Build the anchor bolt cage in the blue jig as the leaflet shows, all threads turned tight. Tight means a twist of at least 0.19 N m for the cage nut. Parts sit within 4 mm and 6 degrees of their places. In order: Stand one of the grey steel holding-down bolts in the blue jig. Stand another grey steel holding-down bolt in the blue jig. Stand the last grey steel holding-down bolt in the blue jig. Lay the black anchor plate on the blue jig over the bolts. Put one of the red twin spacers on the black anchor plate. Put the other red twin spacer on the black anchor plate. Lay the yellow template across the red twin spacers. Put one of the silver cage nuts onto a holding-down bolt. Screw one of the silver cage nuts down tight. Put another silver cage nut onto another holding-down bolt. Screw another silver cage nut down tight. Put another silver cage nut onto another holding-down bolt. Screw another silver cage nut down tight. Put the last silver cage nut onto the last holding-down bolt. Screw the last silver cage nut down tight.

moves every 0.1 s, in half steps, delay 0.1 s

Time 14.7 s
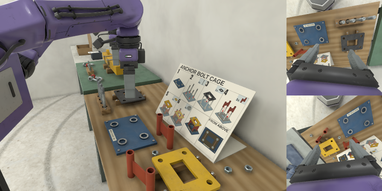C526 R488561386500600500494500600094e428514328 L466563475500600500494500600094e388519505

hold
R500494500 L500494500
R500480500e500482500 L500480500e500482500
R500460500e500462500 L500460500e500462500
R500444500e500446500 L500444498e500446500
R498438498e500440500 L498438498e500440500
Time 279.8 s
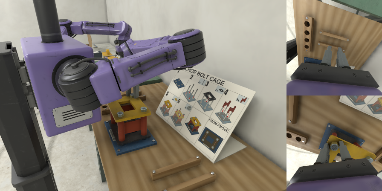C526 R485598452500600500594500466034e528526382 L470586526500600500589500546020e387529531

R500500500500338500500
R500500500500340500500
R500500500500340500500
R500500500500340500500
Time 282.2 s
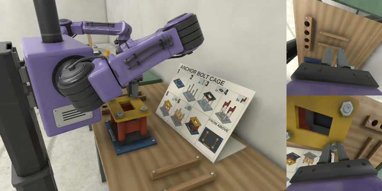C526 R485598452500600500440500580023e525519383 L471586526500600500589500546020e387529531

R500500498500654500500
R500500498500654500500
R500500498500654500500
R500500498500654500500
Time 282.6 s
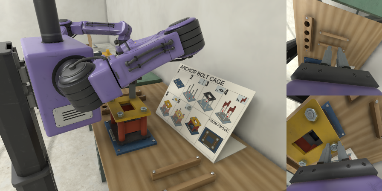C526 R485598452500600500518500598023e527522382 L470586526500600500589500546020e387529531

R500500498500654500500
R500500498500654500500
R498500498500654500500
R498500498500652500500
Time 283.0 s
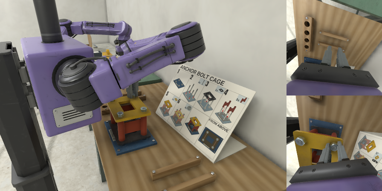C526 R485598452500600500585500553023e528524382 L470586526500600500589500546020e387529531

R498500498500652500500
R498500498500652500500
R498500498500654500500
R498500498500654500500
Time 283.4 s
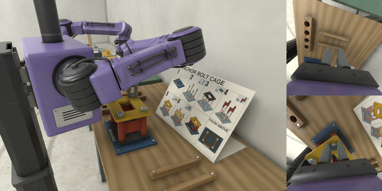C526 R485598452500600500597500474023e528527382 L471586526500600500589500546020e387529531

R500500498500654500500
R498500498500654500500
R498500498500654500500
R498498498500648500500
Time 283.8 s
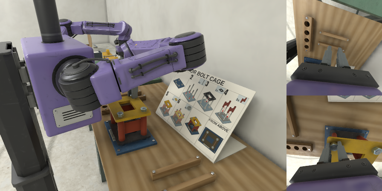C526 R485599452500600500546500411023e529531382 L471586526500600500589500546020e387529531

R498498498500624500500
R498498500500596500500
R498498500500574500500
R498498500500564500500
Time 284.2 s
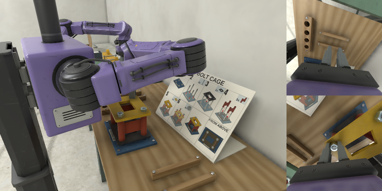C526 R485599452500600500486500401023e530534382 L471586526500600500589500546020e387529531

R498498500500560500500
R498498500500558500500
R498498500500558500500
R498498498500558500500
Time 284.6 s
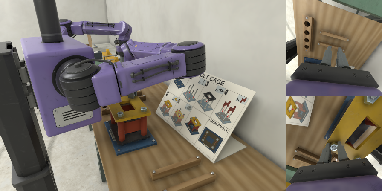C526 R485599452500600500451500413023e530536382 L471586526500600500589500546020e387529531

R498498500500558500500
R498498500500558500500
R498498500500558500500
R498498500500556500500e502520500
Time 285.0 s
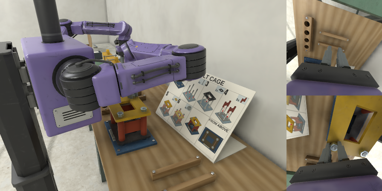C526 R485599452500600500426500432023e531538382 L471586526500600500589500546020e387529531

R498500500500492500500
hold
hold
hold
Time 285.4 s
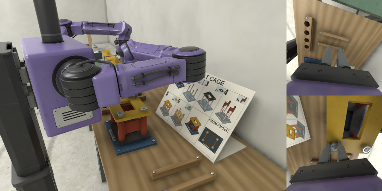C526 R485599452500600500423500436023e531539382 L471586526500600500589500546020e387529531

hold
R498500500500494500515
hold
hold
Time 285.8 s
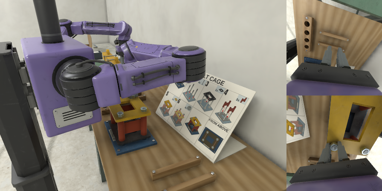C526 R485599452500600500426500433038e531539382 L471586526500600500589500546020e387529531

hold
hold
hold
R502472498
R502444496
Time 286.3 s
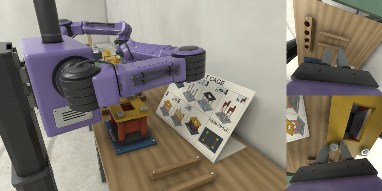C526 R485599452500600500427500432038e531539382 L471586526500600500589500546020e387529531

R507420480
R512418457
R524434423
R533458394
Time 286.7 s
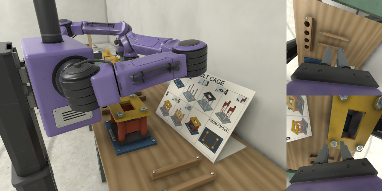C526 R486589450500600500427500432038e531534379 L470586526500600500589500546020e387529531

R540476376
R542486374
R535490394
R524494421
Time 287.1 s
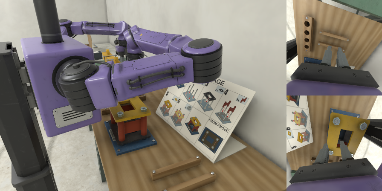C526 R492583431500600501427500432038e534532355 L471586526500600500589500546020e387529531

R512496453
hold
R502500492
hold
